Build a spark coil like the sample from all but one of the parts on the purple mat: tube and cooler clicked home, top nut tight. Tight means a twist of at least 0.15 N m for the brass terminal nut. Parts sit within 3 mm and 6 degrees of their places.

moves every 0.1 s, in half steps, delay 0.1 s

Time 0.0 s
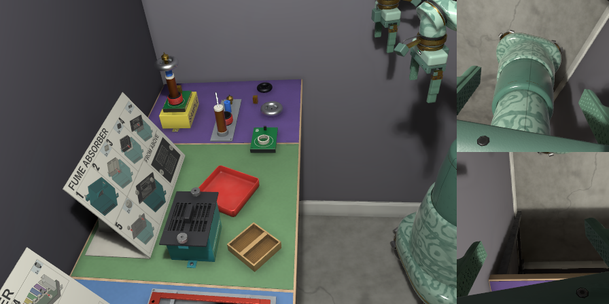C539 R611673585500600501506501400110e683611579 L614668502500600500494500600110e671611458

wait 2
B503502498
B506504495
B509506492
B512508490
B515510488
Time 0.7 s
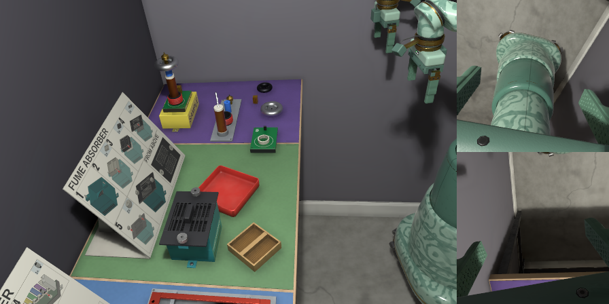C539 R609673584500600500504500400110e680611577 L611668501500600500496500600110e666611455

B517512485
B520513483
B523515481
B525517479
B527518478
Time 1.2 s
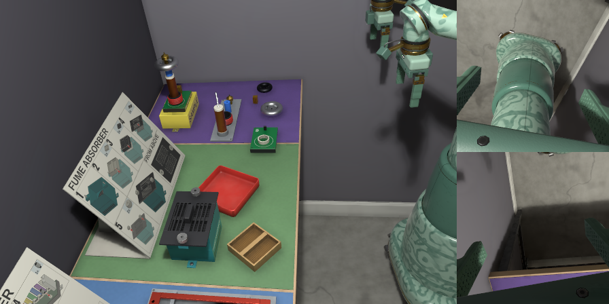C539 R604673581500600500498500400110e674611568 L600668498500600500502500600110e651611448

B528519476
B530520474
B532521474
B534522472
B535522471
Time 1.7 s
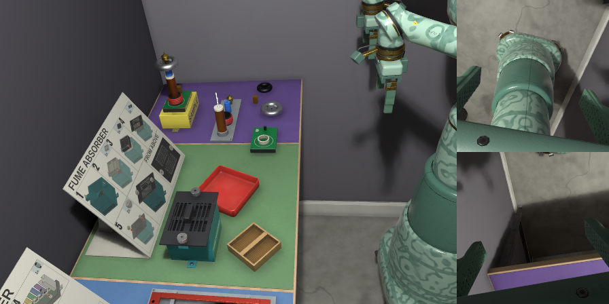C539 R594673577500600500488500401110e663611557 L583668495500600500512500599110e628611440

B535523471
B536523470
B536523470
B536524470
B536524470
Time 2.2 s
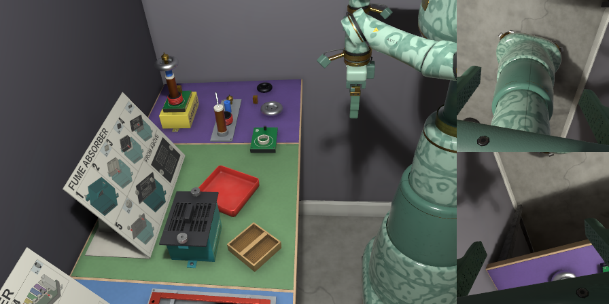C539 R583673573500600500477500403110e648611546 L562668493501600500523500597110e600611433

B536523471
B535523471
B534522472
B533521473
B531520474
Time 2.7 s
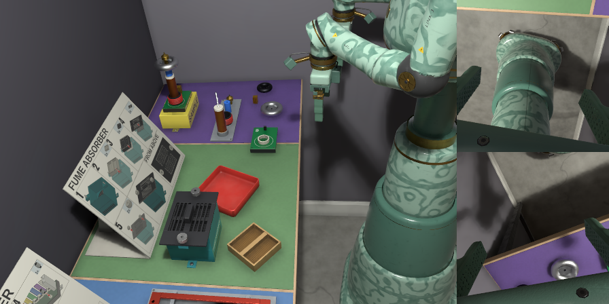C539 R571673571500600500466501406110e633611537 L541668494501600500534500594110e573611430

B529520475
B528519477
B526517479
B523515480
B521514482
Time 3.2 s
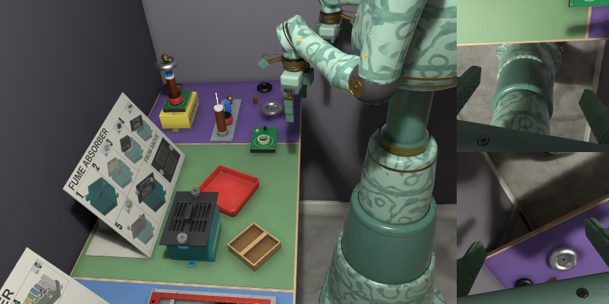C539 R562673570500600500458501409110e621611530 L525668496501600500542500591110e552611430

B518512485
B515510487
B513509489
B510507491
B507505494
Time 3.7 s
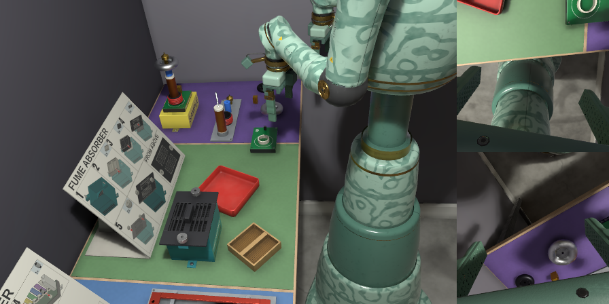C539 R557673570500600500453501412110e615611527 L516668498501600500547500588110e540611430

B505503497
hold
hold
L505504484502504502496
L508508466504508506489
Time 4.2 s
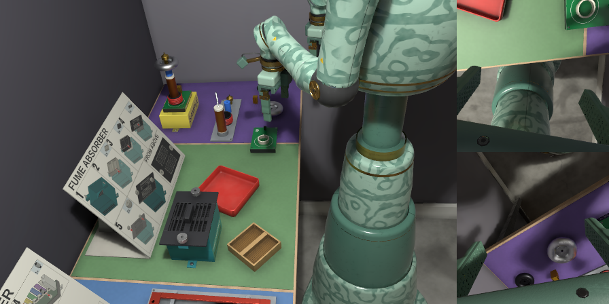C539 R556674570500600500452500412110e613611527 L514668498500600500548500588110e539611428

L511514444506512508500
R500498498 L514520427507516510491
L516524417509518513500
L519524413511520515492
L523524411511522515500
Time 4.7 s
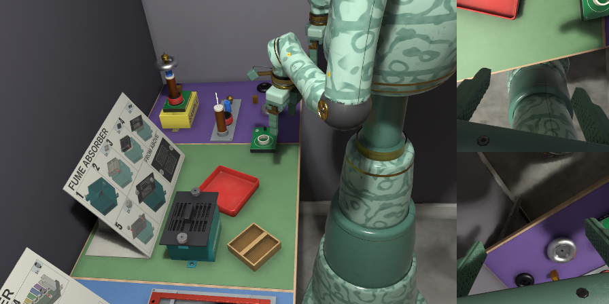C539 R556673570500600500452500412110e613611527 L518673480491599508560499580082e540610402

L525524411511522513495
L525522413511522513500e483456395
L526520415513520513497e483450405
L530520415513520511500
L534520416513522511497
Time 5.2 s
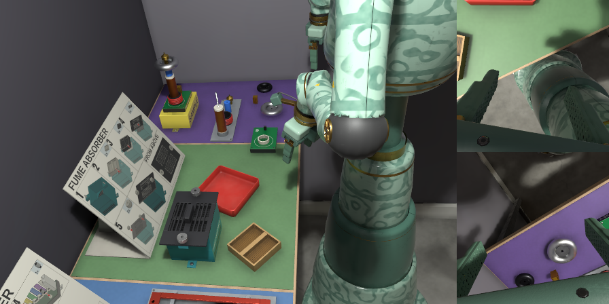C539 R556673570500600500452500412110e613611527 L525680455482596522575499566074e537598374

L532518422513520511500
L530516431511518511500
L523512449510514507500
L516506469506508504500
L507502484502504502500
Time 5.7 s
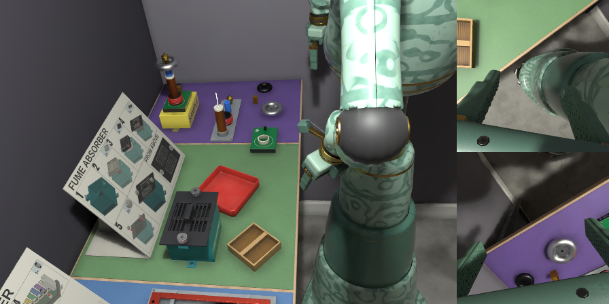C539 R556673570500600500452500412110e613611527 L533684437478591535585500553071e538587362

hold
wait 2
L500500500
hold
R490498499500496502500
R468494494498488506500
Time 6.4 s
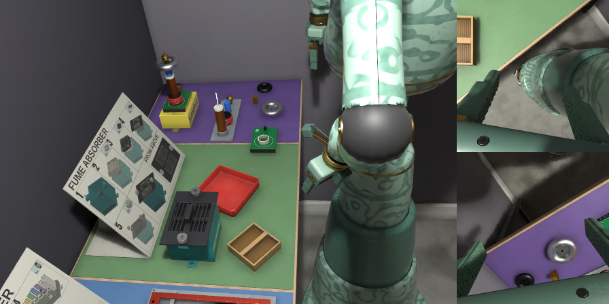C539 R555673570500600500453500412110e613611527 L533684436478591536585500552071e538587362

R439486489497478510500e477500523
R409478483497466516500e468500536
R387470476495454520500e456498546
R374460467495444522500e445494555
R366452459497436524500e439488565
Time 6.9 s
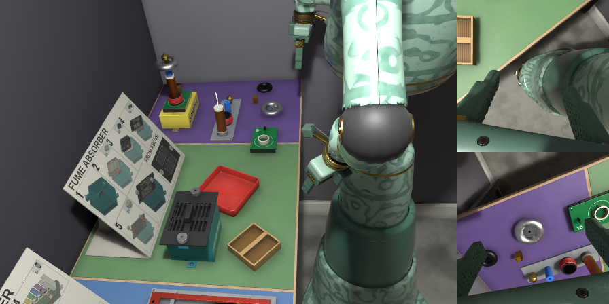C539 R532668565488599495483493402110e602611538 L533684436478591536585500552071e538587362

R370446455499430524500e432480573
R382442456501424520500e428470578
R400444463505420516500e426458582
R421448474507422512500e430446582
R442454493510426507500e434436583
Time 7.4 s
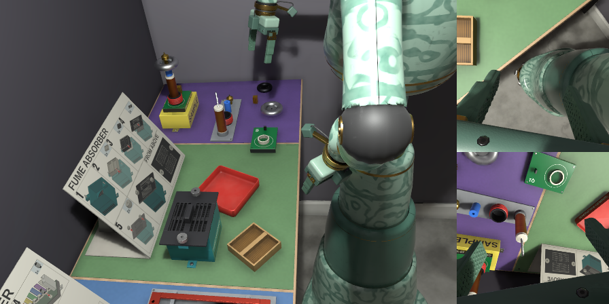C539 R500653554478596484552498414110e582601559 L533684436478591536585500552071e538587362

R461462516514430503500e440426583
R476466539514438499500e448418579
R491468562514446493500e456412572
R502468582515456491500e467412564
R509466597515466491500e477412559
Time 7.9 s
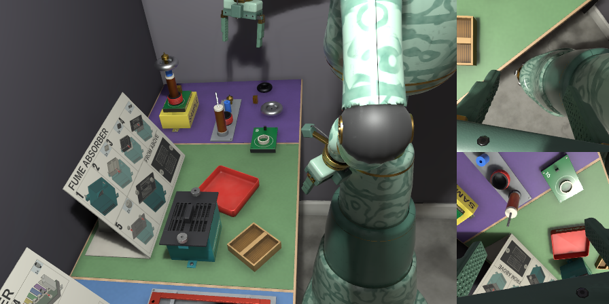C539 R492644564490599487591504459110e569579579 L533684436478591536585500552071e538587362

R513462603513474491500e485416549
R517458603510482493500e494424542
R519458595510488495500e500430536
R520462585508492494500e503442526
R518468569506494496500e503454520
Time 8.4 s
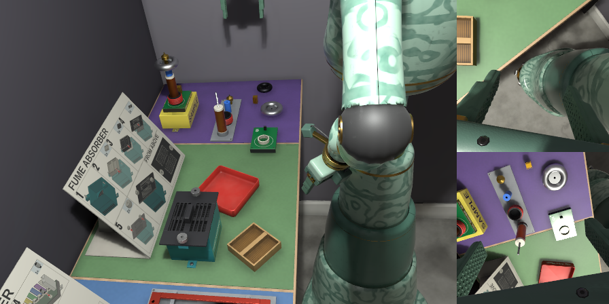C539 R497633591498600497597501478110e568559590 L533684436478591536585500552071e538587362

R513474553504496498500e503466514
R508482534e502478508
R505490514502500498500
hold
R500500500
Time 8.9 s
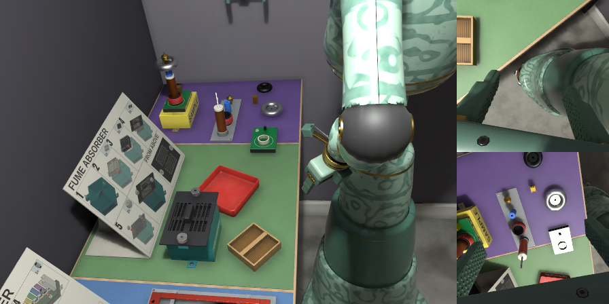C539 R499628601500600500598500480110e568554592 L533684436478591536585500552071e538587362

hold
hold
R500502498 L500502500
R500506498e504512500 L500506500e504506498
R500512500e504524500 L500514500e510514499
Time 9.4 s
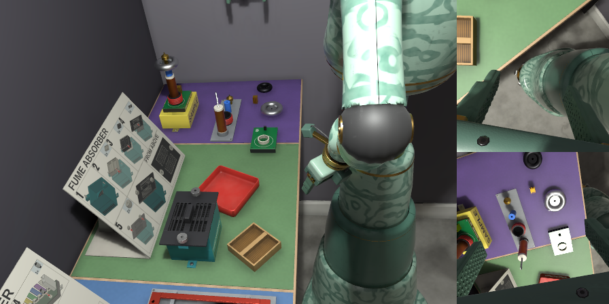C539 R499629601500600500598500480110e568555592 L533684436478591536585500552071e538587362

R502520500e504532500 L500520500e514522497
R500528500e504536500 L502526500e514528497
R500536500e502542500 L502534500e514534499
R500540500e502548498 L500540500e516540501
R500546500e502552498 L500546500e516544501
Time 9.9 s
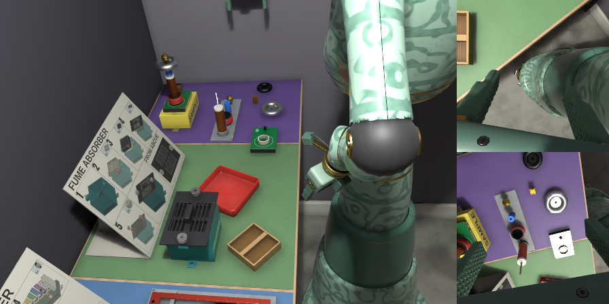C539 R499637601500600500598500480110e569566592 L533692436478591536585500552071e542596361

R500552500e502556496 L500552500e516548505
R500548500e502552498 L502550500e514544503
R500544500e502548500 L500544500e510542501
R500542500e502546500 L500542498e508540498
R500540498e502546500 L500540500e508540500
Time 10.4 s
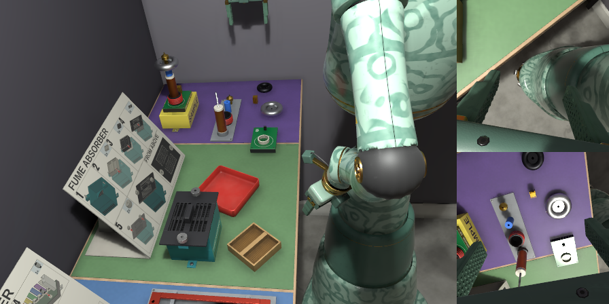C539 R499650601500600500598500480110e569580591 L533706436478591536585500552071e545609362

R500540498e502544500 L500540500e508540500
R500540500e502544502 L502538500e506538498
R500540500e502544502 L502538500e506540498
R500542500e502546502 L500542500e506542500
R500544500e502548500 L500544500e506542502
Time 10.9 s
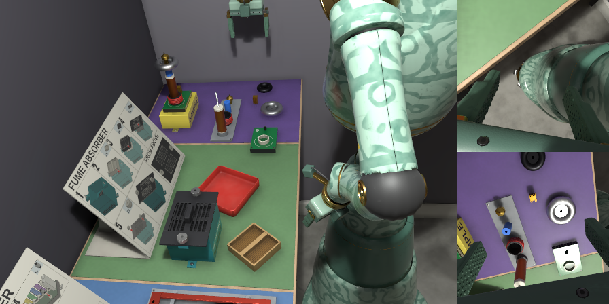C539 R499662601500600500598500480110e569593591 L533717436478591536585500552071e547620362

R500540500e502546500 L500542500e506540500
R500538500e502544502 L500538500e506538500
R502542500e502544502 L500540498e508540500
R502542500e502544502 L500540498e506540500
R500542500e502546502 L502542500e506540502
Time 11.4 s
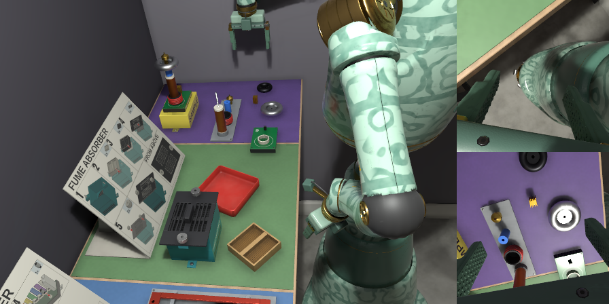C539 R499674601500600500598500480110e569605592 L533729436478591536585500552071e549631362

R500540500e502544502 L500540500e506540502
R500538498e502542504 L500538500e506538500
R500540500e502544504 L500540500e506540502
R500542500e502546502 L502544500e506540502
R502540500e502544504 L500540500e506538502
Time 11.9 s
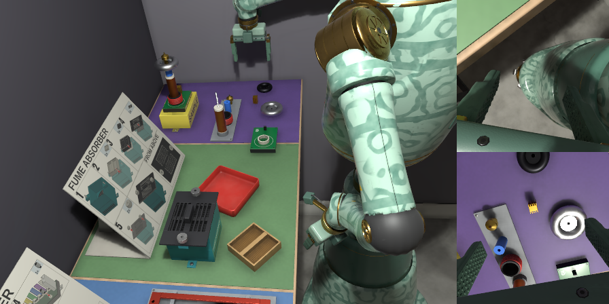C539 R499685601500600500598500480110e569618592 L533740436478591536585500552071e551643363

R500538500e502542504 L500538500e506538502
R500540500e500544504 L500540500e506538502
R500540500e502544504 L500540500e506538502
R500538500e502542504 L500538500e506536500
R500540500e502544504 L500538500e506536502
